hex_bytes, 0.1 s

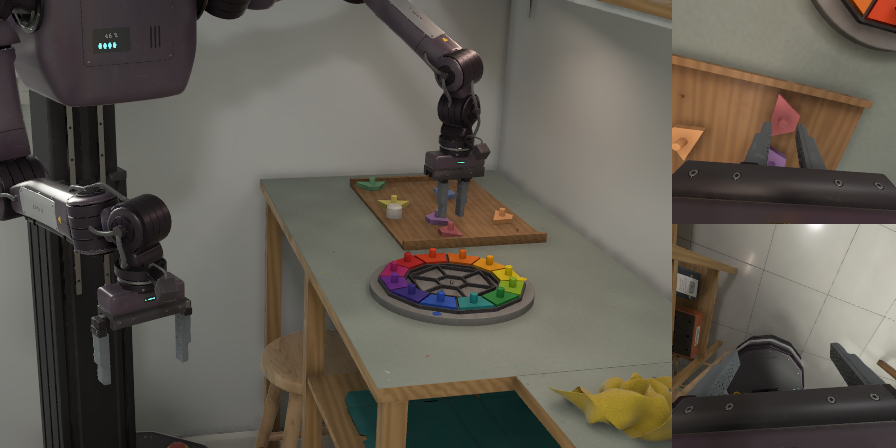R -251 654 1265, 0 100 0, -79 0 -62, 110. L 247 625 1899, 0 100 0, -93 0 -36, 28. Base. Camera 1465, 1 33 94, 100 -3 0

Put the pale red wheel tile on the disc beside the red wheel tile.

8008008008008008000008037FF857800800800BDB800800800
